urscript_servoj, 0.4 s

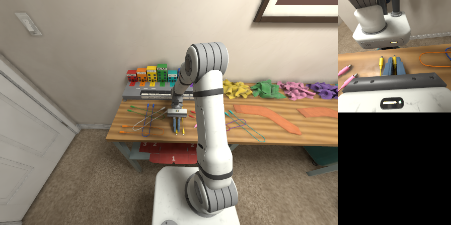R joints -13 34 113 11 89 8, 352 114 16, -83 1 -55, 1 100 0, 10. Torso joints 350. Base. Camera 1 151 578, 65 1 -76, 2 -100 0
servoj([-0.2307, 0.6001, 1.9642, 0.2007, 1.5499, 0.1363])
rq_move(231)
set_torso([0.350])
set_base([0.000, 0.000, 0.0000])

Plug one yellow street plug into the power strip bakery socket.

servoj([-0.2306, 0.4861, 1.9614, 0.1815, 1.5413, 0.1596])
rq_move(254)
set_base([0.000, 0.000, 0.0007])
